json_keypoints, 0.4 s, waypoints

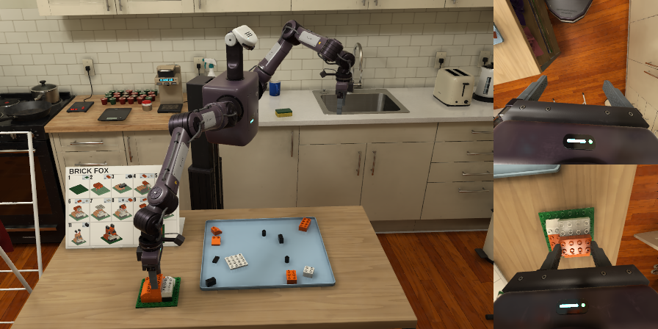R 66 -827 76, 0 -1 -100, 35 -94 1, 56. L 498 121 354, 0 0 -100, 0 100 0, 110. Base. Camera 673 -1755 993, -28 85 -44, 95 30 -2
{"right": {"points": [66.2, -825.8, 196.2, 53.0, -791.3, 75.8, 79.4, -863.0, 76.6]}, "left": {"points": [498.5, 121.1, 473.6, 498.2, 186.0, 353.5, 498.2, 56.0, 353.6]}, "base": [0.0, 0.0, 0.000]}

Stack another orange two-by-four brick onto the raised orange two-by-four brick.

{"right": {"points": [67.1, -827.2, 196.5, 50.9, -784.4, 76.5, 82.6, -870.3, 76.5]}, "left": {"points": [498.3, 116.4, 474.5, 498.2, 181.7, 354.6, 498.2, 51.7, 354.4]}, "base": [-0.1, 0.0, 0.000]}
